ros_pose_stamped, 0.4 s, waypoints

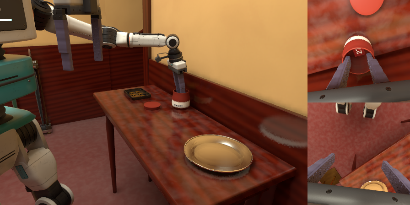R 367 64 332, 0 0 -100, 0 100 0, 128. L 519 626 83, 17 12 -98, -59 81 0, 44. Camera 751 -464 448, -31 88 -36, 94 33 0
right_pose: {position: {x: 0.3672, y: 0.0644, z: 0.3322}, orientation: {x: 0.000, y: -1.000, z: 0.000, w: 0.000}}
right_gripper: {position: 0.1280}
left_pose: {position: {x: 0.5187, y: 0.6258, z: 0.0832}, orientation: {x: -0.308, y: 0.946, z: 0.033, w: 0.099}}
left_gripper: {position: 0.0439}

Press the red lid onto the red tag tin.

right_pose: {position: {x: 0.3670, y: 0.0644, z: 0.3322}, orientation: {x: 0.000, y: -1.000, z: 0.000, w: 0.000}}
left_pose: {position: {x: 0.4820, y: 0.6121, z: 0.1401}, orientation: {x: -0.271, y: 0.953, z: 0.036, w: 0.131}}
left_gripper: {position: 0.0709}
